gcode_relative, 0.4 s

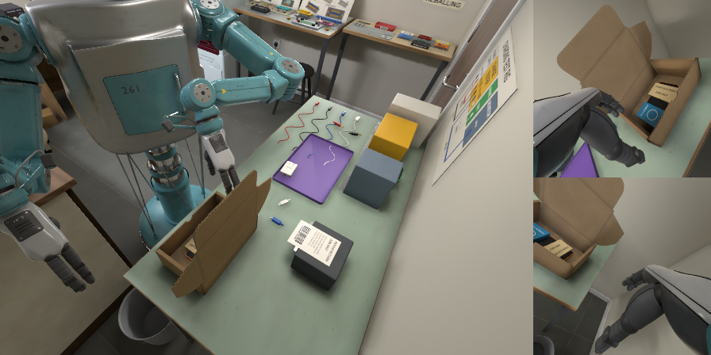R 518 -279 152, 0 0 -100, 97 25 0, 96, tips 15 -12 123, 21 106 124, 4 106 125. L 466 62 129, 1 0 -100, -100 -8 -1, 77, tips 16 -1 124, 21 -92 125, 4 -93 125. Base. Camera 876 -109 644, -53 41 -74, 55 83 7

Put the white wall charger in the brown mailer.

T2 G91 G1 X-18.1 Y86.5 Z-20.6 A0.0 B0.1 C-22.0 S76.6
